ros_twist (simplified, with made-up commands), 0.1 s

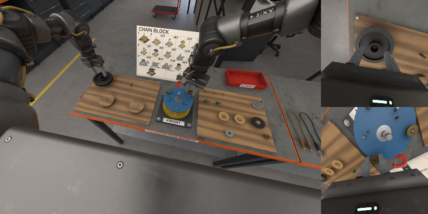R 515 -69 125, 0 0 -100, 42 91 0, 24. L 599 507 75, 0 0 -100, -3 -100 0, 58. Base. Camera 117 13 589, 51 10 -86, 19 -98 0

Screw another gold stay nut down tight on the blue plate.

right_twist: {linear: {x: -0.004, y: -0.001, z: -0.022}, angular: {x: 0.00, y: 0.00, z: 0.00}}
right_gripper: {position: 0.014}
left_twist: {linear: {x: 0.000, y: 0.000, z: 0.000}, angular: {x: 0.00, y: 0.00, z: 0.00}}
left_gripper: {position: 0.058}
cmd_vel: {linear: {x: 0.000, y: 0.000}, angular: {z: 0.00}}
